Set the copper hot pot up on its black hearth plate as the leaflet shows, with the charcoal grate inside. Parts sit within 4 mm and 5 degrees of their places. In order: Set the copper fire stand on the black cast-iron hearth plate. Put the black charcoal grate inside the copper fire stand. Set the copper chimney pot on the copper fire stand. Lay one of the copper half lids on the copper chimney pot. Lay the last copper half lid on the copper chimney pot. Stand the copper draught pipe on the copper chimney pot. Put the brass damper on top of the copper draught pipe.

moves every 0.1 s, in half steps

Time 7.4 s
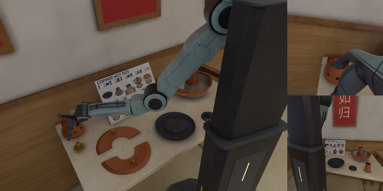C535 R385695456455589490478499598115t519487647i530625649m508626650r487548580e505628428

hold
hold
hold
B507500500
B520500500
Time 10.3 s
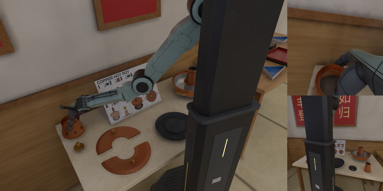C535 R376705485455589491479500598115t519487647i530625649m508626650r487548580e492625457

R502500499t500505501i500493501m500495500
Rt500505501i500493500
Rt500505501i501500500m500495500
Rt500500501i500501500m500495500
Ri500497501m500499500
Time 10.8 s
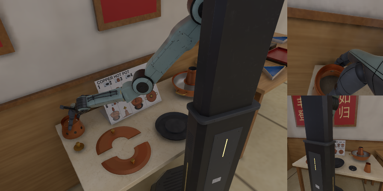C535 R376705485455589490479500598114t520489648i531622649m508620650r487548580e492625457

Rt500514504i499488502m500494501r500500498
Rt500529505i499481502m500486500r500500496
Rt500540504i498477502m500481500
R500498500m500481500r500500496
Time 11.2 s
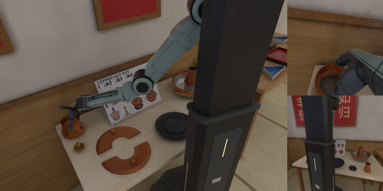C535 R376705485455589491479500598106t519493649i531619650m508619650r487548576e492625457

R500490500t501538503i498478502m500480500r500500497
R502478501i498477502r500500497
R509460504r500501497
R523448510
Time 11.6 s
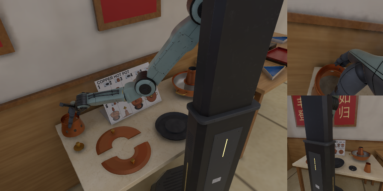C535 R378699485455589491479500598106t519493649i531618650m508618650r487549572e496627457

R542450516r500501497
R554456523
R561462527r500501497
R568468529
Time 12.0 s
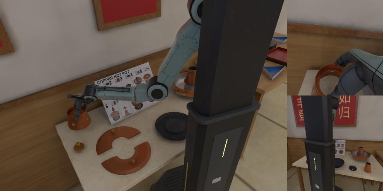C535 R390690490455589490479500598106t519493649i531618650m508618650r487550568e510636458

R566476530
R552482525r499502499
R533488516
R514494507
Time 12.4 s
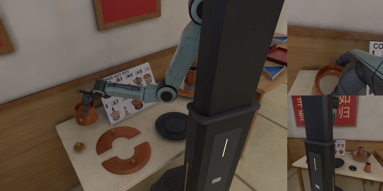C535 R400687495455589490479500598106t519493649i531618650m508618650r486552567e521640458

hold
hold
B498500500
B492500500
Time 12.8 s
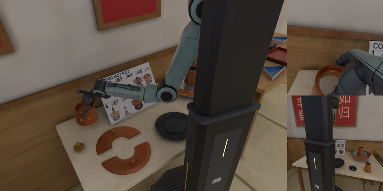C535 R400687494455589490479500598106t519493649i531618650m508618650r486552567e521640458

B482500500
B472500500
B463500500
B455500500
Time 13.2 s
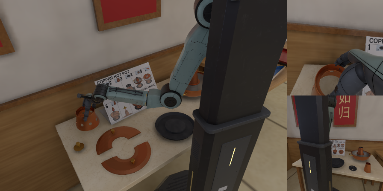C535 R404687481455589490479500598106t519493649i531618650m508618650r486552567e525640447

B450500499
B446500499
B442500500
B441500500
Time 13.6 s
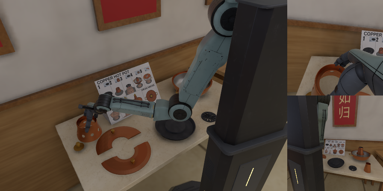C535 R412687458455589490479500598106t519493649i531618650m508618650r486552567e532640425

B442500500
B444500500
B449500500
B455500499
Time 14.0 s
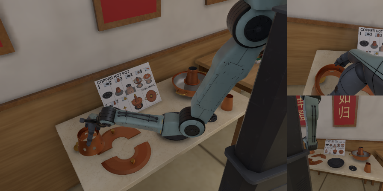C535 R419687435455589491479500598106t519493649i531618650m508618650r486552567e540640401

B463500499
Rt502536503 B471500500
B481500500
B491500500
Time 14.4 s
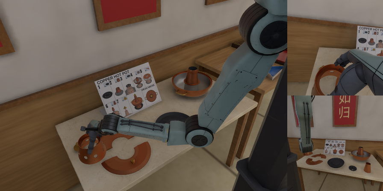C535 R423687425455589491479499598106t519493649i531618650m508618650r486552567e544640389

hold
hold
hold
hold
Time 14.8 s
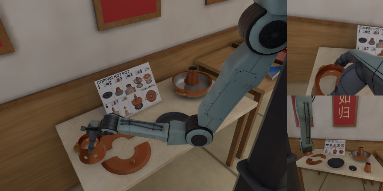C535 R422687425455589490479500598106t519493649i531618650m508618650r486552567e544640388

R518492506
R538488517500504500500
R559486526500508500500
R575484532500514500500
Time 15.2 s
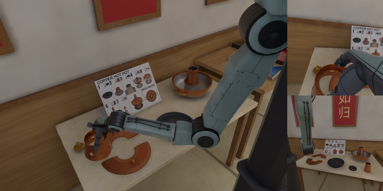C535 R432685429455589493483500599106t519493649i531618650m508618650r486552567e550642388

R586484537500522500500
R591484540500530500500
R592488542499534498500
R592490544501534498500
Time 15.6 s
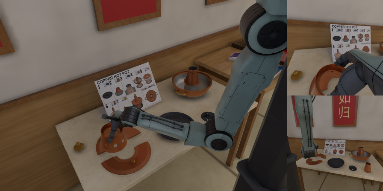C535 R452682439454589502506500600106t519493649i531618650m508618650r486552567e562645387

R592490544501534498500
R592492544499534498500
R593492545499534498500
R593494545501534498500
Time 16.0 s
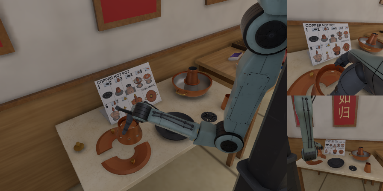C535 R473681449457589514531500595106t519493649i531618650m508618650r486552567e572646385

R593496545501536498500
R591498546499536498500
R591500546499534498500
R591502546501534498500
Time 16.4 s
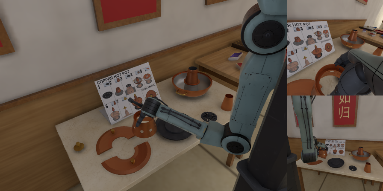C535 R493681459462590524554501584106t519493649i531618650m508618650r486552567e578646383

R593504547501536498500
R592504548502536499500
R589508547501534498500
R589510547499534498500
